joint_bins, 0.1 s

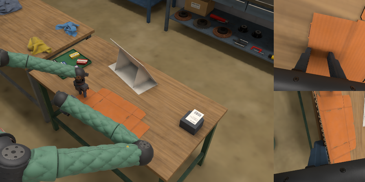R joints 66 34 -84 134 43 -91 4, 570 13 1032, 44 16 -88, 90 -2 44, 0. L joints 71 41 -99 84 77 -68 46, 826 261 795, 0 0 -100, -2 -100 0, 40. Torso joints 800. Base. Camera -40 -903 2251, 56 42 -71, 61 -79 1

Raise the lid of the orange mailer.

132 128 132 120 135 131 121 1 128 128 128 128 128 128 128 92 128 128 128 128
